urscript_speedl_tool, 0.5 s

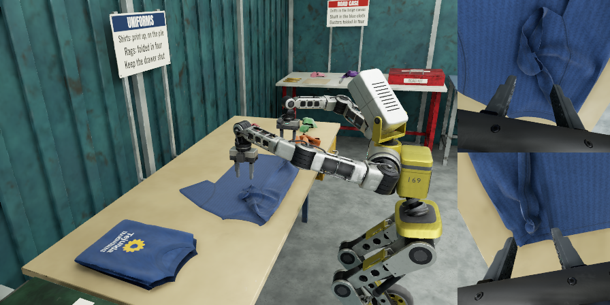R 275 678 1804, -1 100 0, -92 0 40, 51. L 33 679 1424, 0 100 0, 92 0 -40, 51. Base. Camera 1620, -2 37 93, 100 5 0

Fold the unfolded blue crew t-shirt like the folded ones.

speedl(in_tool([-0.028, -0.010, 0.099, 0.02, 0.00, 0.00]), a=5) # right
rq_move(127) # right
speedl(in_tool([0.008, -0.010, 0.099, 0.01, -0.01, 0.01]), a=5) # left
rq_move(103) # left
set_base([0.000, 0.000, 0.000])
